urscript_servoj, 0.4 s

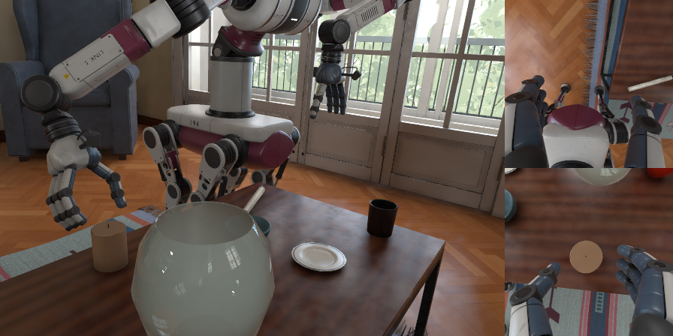R joints 104 55 -37 60 -70 77 131, 371 -756 116, 50 8 -86, 16 -99 0, 87, tips 0 -53 145, 23 51 147, 0 51 147, -23 51 147. L joints 138 2 61 118 85 60 25, 460 -35 247, 0 0 -100, 0 -100 0, 126, tips 0 76 145, 23 -74 147, 0 -74 147, -23 -74 147. Torso joints 8. Camera 1003 -1091 424, -59 75 -31, 78 63 5
servoj([1.8092, 0.9642, -0.6396, 1.0423, -1.2273, 1.3365, 2.2784]) # right
rq_move(80) # right
set_thumb([0.000, -0.053, 0.145]) # right
set_index([0.023, 0.051, 0.147]) # right
set_middle([0.000, 0.051, 0.147]) # right
set_ring([-0.023, 0.051, 0.147]) # right
servoj([2.4169, 0.0314, 1.0678, 2.0663, 1.4851, 1.0532, 0.4437]) # left
rq_move(0) # left
set_thumb([0.000, 0.076, 0.145]) # left
set_index([0.023, -0.074, 0.147]) # left
set_middle([0.000, -0.074, 0.147]) # left
set_ring([-0.023, -0.074, 0.147]) # left
set_torso([0.008])

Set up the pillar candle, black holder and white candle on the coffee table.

servoj([1.7890, 0.9510, -0.6130, 1.0456, -1.2173, 1.3216, 2.2687]) # right
rq_move(87) # right
set_thumb([0.000, -0.051, 0.145]) # right
set_index([0.023, 0.050, 0.147]) # right
set_middle([0.000, 0.050, 0.147]) # right
set_ring([-0.023, 0.050, 0.147]) # right
